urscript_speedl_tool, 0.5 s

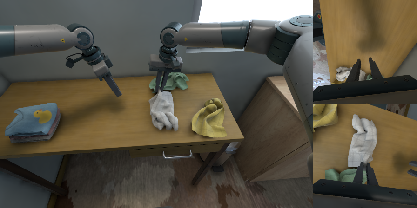R 14 499 528, -16 99 -1, -98 -16 -10, 12. L -176 479 493, 28 96 1, -43 11 90, 32. Base. Head -5 49. Camera 1418, 0 76 66, 100 0 0

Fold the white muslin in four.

speedl(in_tool([0.009, -0.053, -0.053, -0.16, 0.00, 0.04]), a=5) # right
rq_move(243) # right
speedl(in_tool([-0.001, 0.000, 0.000, 0.00, 0.00, 0.00]), a=5) # left
rq_move(192) # left
set_base([0.000, 0.000, 0.000])
set_head([0.00, 0.00])
